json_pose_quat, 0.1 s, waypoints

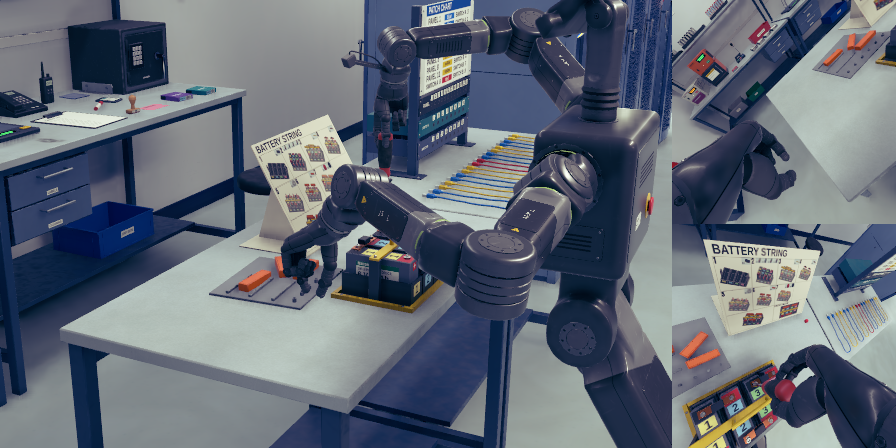R 497 -227 311, -15 27 -95, 49 -82 -31, 26, tips 15 26 124, 24 67 125, 7 67 125, -10 41 57, -21 40 52. L 366 372 201, 0 0 -100, -99 17 0, 6, tips 16 -32 124, 16 -62 126, 6 -43 74, -10 -40 66, -22 -39 59. Base. Camera -306 1658 792, 42 -85 -31, -90 -44 0
{"right": {"position": [0.497, -0.227, 0.311], "rotation": [0.153, -0.952, -0.262, 0.037], "gripper": 0.026, "thumb": [0.015, 0.026, 0.124], "index": [0.024, 0.067, 0.125], "middle": [0.007, 0.067, 0.125], "ring": [-0.010, 0.041, 0.057], "little": [-0.021, 0.040, 0.052]}, "left": {"position": [0.366, 0.372, 0.201], "rotation": [0.002, 0.646, -0.763, 0.000], "gripper": 0.006, "thumb": [0.016, -0.032, 0.124], "index": [0.016, -0.062, 0.126], "middle": [0.006, -0.043, 0.074], "ring": [-0.010, -0.040, 0.066], "little": [-0.022, -0.039, 0.059]}, "base": [0.000, 0.000, 0.000]}

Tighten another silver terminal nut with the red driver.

{"right": {"position": [0.496, -0.227, 0.310], "rotation": [0.158, -0.984, 0.077, -0.015], "gripper": 0.011, "thumb": [0.017, 0.040, 0.121], "index": [0.022, 0.061, 0.124], "middle": [0.006, 0.060, 0.123], "little": [-0.022, 0.042, 0.051]}, "left": {"position": [0.366, 0.371, 0.201], "gripper": 0.005, "thumb": [0.015, -0.032, 0.124], "little": [-0.021, -0.039, 0.059]}, "base": [0.000, 0.000, -0.001]}
